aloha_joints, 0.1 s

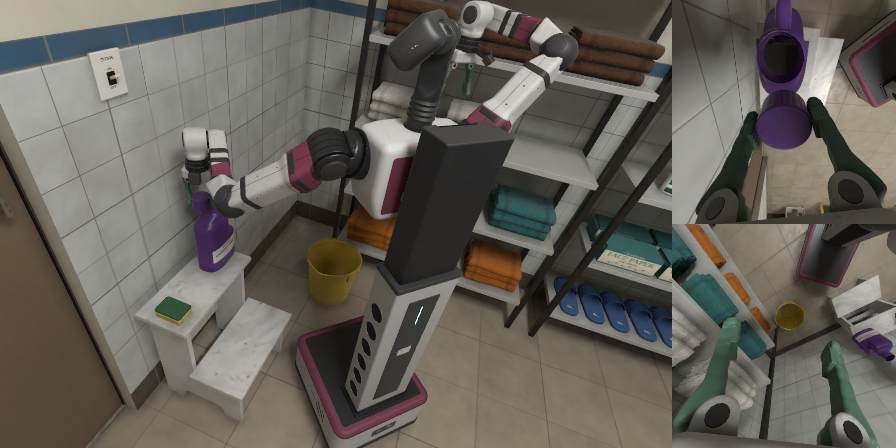R joints 17 144 104 -34 94 -167, 271 -287 1193, 0 0 -100, 0 100 0, 100. L joints 21 47 91 48 -110 161, 427 464 811, 0 1 -100, -43 -90 -1, 56. Torso joints 690. Camera -589 557 1512, 68 -40 -61, -42 -90 12
[0.362, 0.814, 1.581, 0.831, -1.922, 2.813, 0.56, 0.289, 2.516, 1.816, -0.589, 1.644, -2.914, 1.00, 0.690]

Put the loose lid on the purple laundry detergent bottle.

[0.385, 0.805, 1.571, 0.826, -1.935, 2.839, 0.46, 0.289, 2.517, 1.816, -0.587, 1.644, -2.914, 1.00, 0.690]
